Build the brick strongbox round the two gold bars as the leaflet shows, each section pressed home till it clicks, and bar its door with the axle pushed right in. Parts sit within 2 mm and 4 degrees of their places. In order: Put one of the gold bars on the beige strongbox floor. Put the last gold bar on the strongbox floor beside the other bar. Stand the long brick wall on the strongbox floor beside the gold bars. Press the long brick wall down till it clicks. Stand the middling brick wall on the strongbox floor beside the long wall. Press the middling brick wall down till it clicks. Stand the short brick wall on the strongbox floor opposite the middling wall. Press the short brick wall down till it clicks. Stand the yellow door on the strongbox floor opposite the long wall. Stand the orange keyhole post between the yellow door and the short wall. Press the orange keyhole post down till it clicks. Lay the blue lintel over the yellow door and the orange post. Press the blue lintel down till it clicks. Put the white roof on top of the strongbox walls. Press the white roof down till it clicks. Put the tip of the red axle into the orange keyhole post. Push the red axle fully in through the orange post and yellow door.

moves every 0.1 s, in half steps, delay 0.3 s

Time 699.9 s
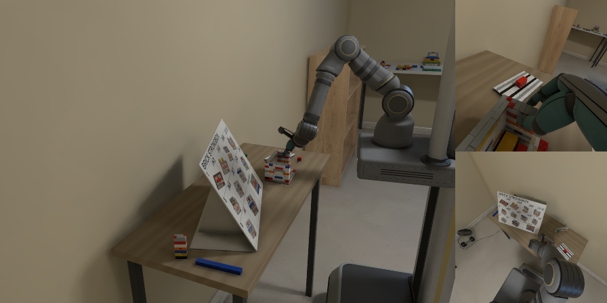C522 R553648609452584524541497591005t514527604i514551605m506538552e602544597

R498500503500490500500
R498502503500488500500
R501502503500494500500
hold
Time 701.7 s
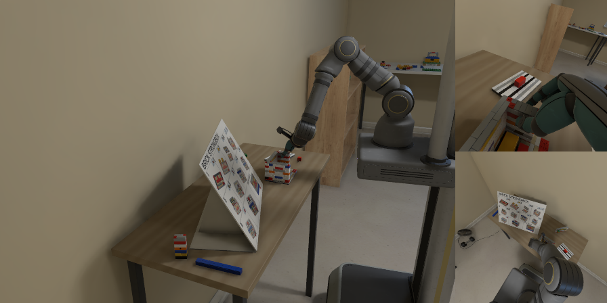C522 R553648609453585526544497590009t513524604i514554606m506538552e601545597

Rm500500504
hold
R502492501
R502478501
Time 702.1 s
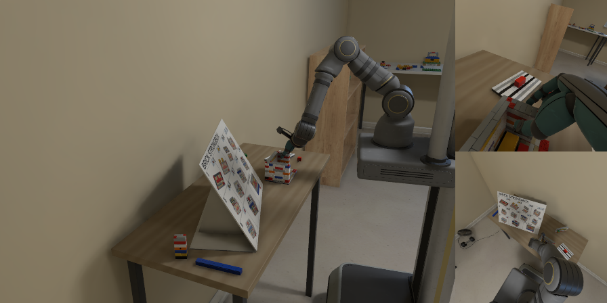C522 R553648609453585526544497590016t513520604i513560606m506536559e601545597

R502468501m499500501
R500464500
R498470496
R491480485
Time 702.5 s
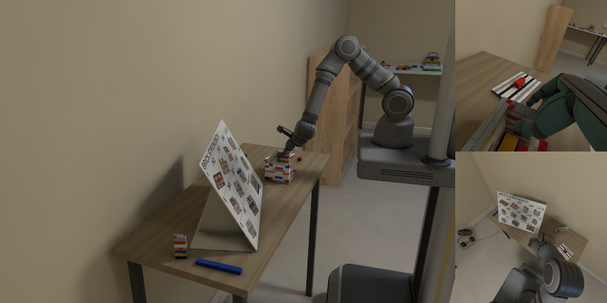C522 R553646609453585526544497590016t513519604i513560606m506536562e602544597

R488492478
R485500476
R489508481
R492512490
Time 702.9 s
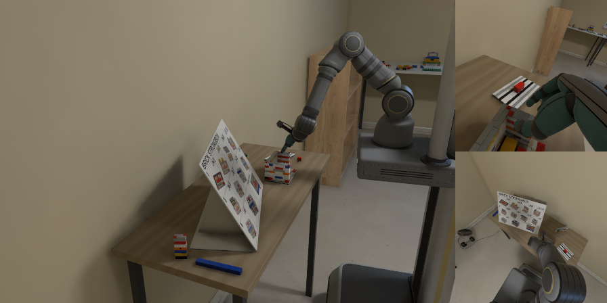C522 R552641607453585526544497590016t513519604i513560606m505536562e604542595

R496518495
R499524497
R499528497
R497534498
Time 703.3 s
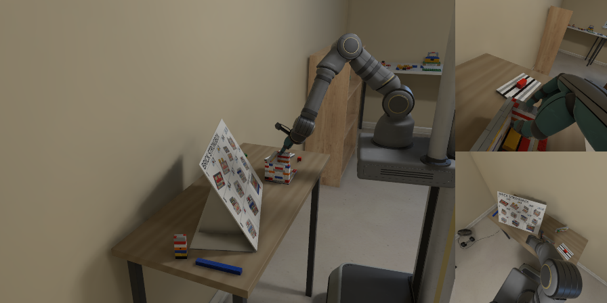C522 R551643605453585526545497589016t513519604i513560606m505536562e602543595

R497534501
R496534502i498504500
Ri498504501
R493532496i496505501
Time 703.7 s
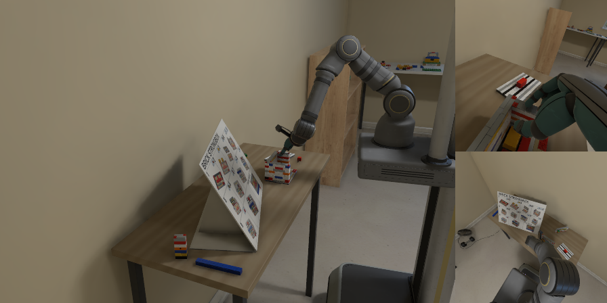C522 R551644604453584528545495589015t513519604i515557605m505536562e600545594

Ri496506502
R495530497i495506503
R496524502
R498514503i494505503
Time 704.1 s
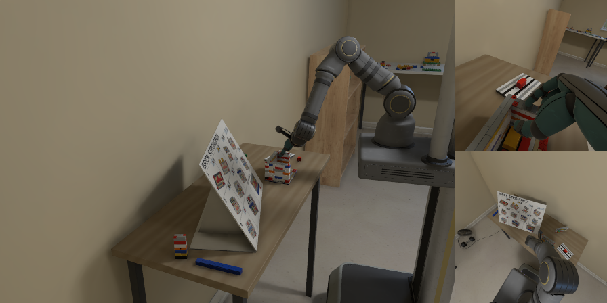C522 R551644604453583529545494589015t513519604i515558603m505536562e600545594

R498502506i494505502
R498490506
R501488506i495503500
R502488504e512490510
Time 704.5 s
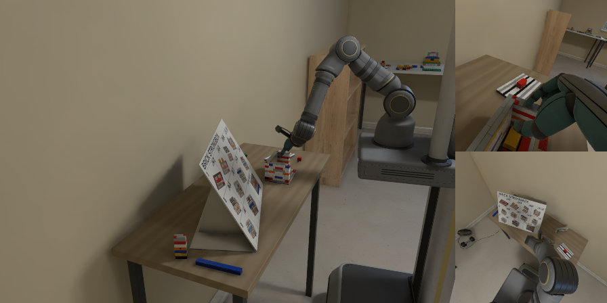C522 R551644604453584529545494589017t513519604i514560606m505536562e600545594

Ri499499499
Ri501497499
Ri501497499
Ri501498499
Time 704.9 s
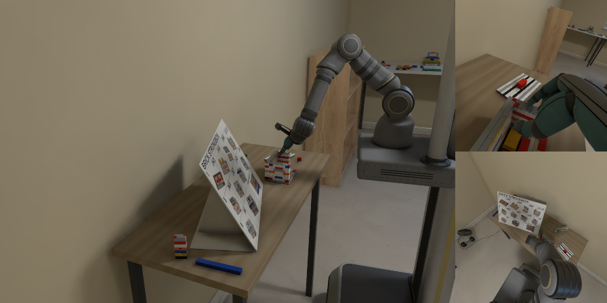C522 R551642604454585526544497590018t513519604i511564607m505536562e602543594

R499496504t500498500i501501499
R494476513503492495500i500502500
R489450524508480491500
R479422543517464482500
R469404558522450474500
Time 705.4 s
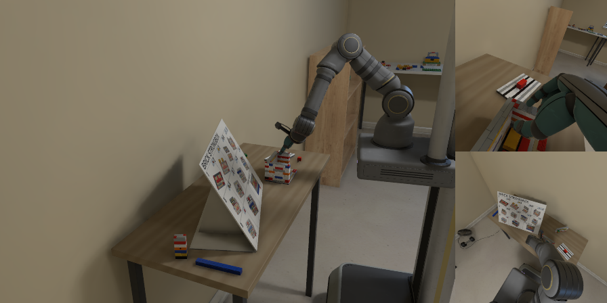C522 R551642604453585526544497590017t513519604i513560605m505536562e603543595

R461398570527442470500
R456398574528438468500
R450404572531436468500
R442410570531434468500
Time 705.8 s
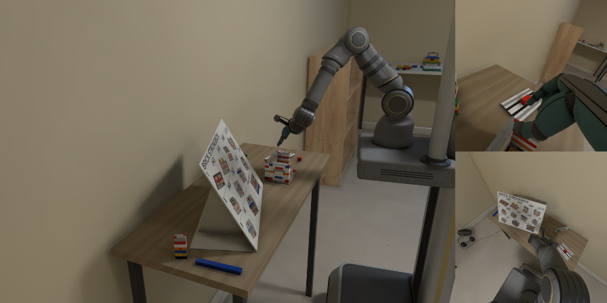C522 R548631610456587524528487595019t513517604i513562605m505536562e610537595

R433420566531434468500
R420434563531434468500
R400454554531434468500
R384474546532434466500
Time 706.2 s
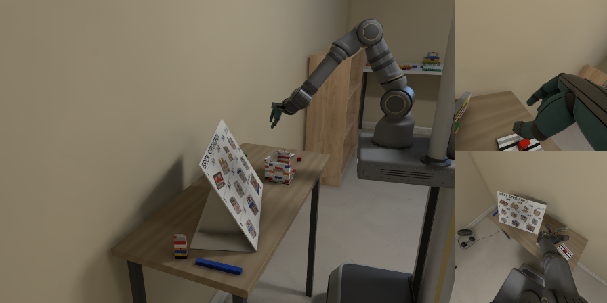C522 R540616621464590524490470595019t513517604i513562605m505536562e620530595

R383502533532434466500
R391524519531434468500
R414544503531434468500
R434556490528432468500
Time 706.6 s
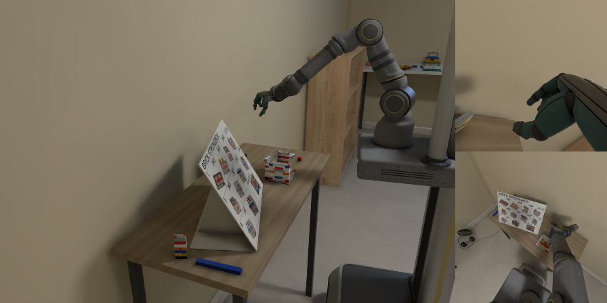C522 R525607630471592528451461578019t513517604i513562605m505536562e619531598

R456564480529432467500
R473570472529432467500e474530521
R488572468529434467500e478526519
R498574467529434467500
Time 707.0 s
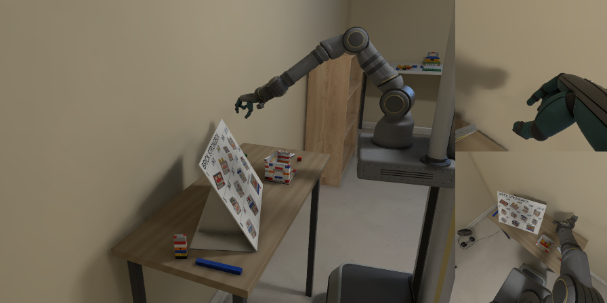C522 R510612633477591535420462547019t513517604i513562605m505536562e611539603

R504576464528434468500
R509578465528436468500
R511576469524442470500
R508570477522450474500
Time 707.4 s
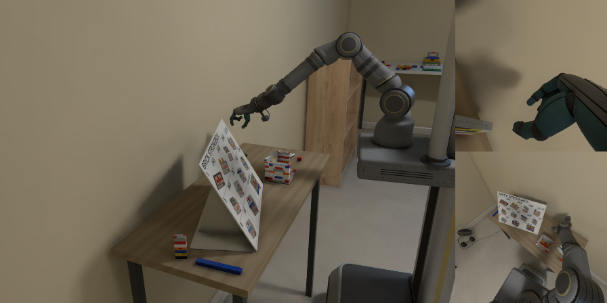C522 R507623628480589542404475507019t513517604i513562605m505536562e607543606

R503560488517462482500
R501550498510474488500
R499534502
R501518503502494497500
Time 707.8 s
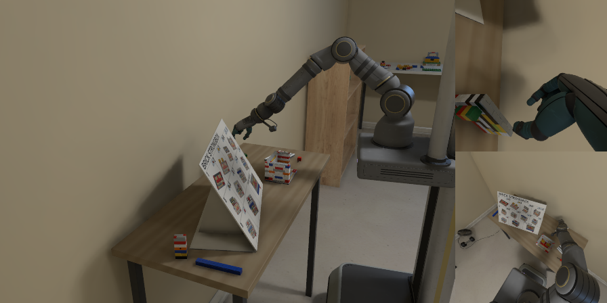C522 R508635623480585548404493472019t513517604i513562605m505536562e603547607

hold
hold
hold
hold
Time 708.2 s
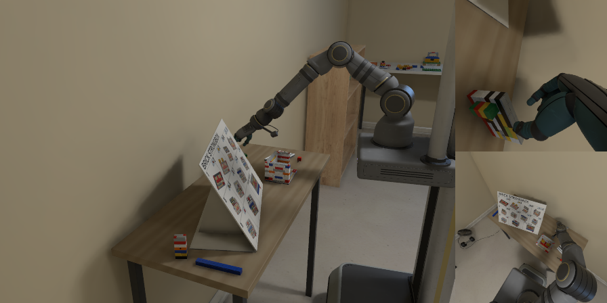C522 R508642623479584550408500461019t513517604i513562605m505536562e601550608

hold
R500498500
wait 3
R496514509
R493528517
R491538525
R490538527
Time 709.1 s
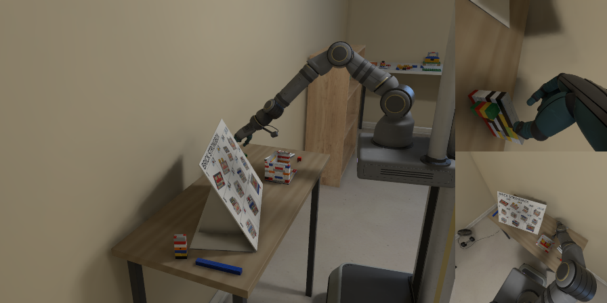C522 R508642623479584550408500461019t513517604i513562605m505536562e601551608

R490534522
R493526517
R495516511
hold
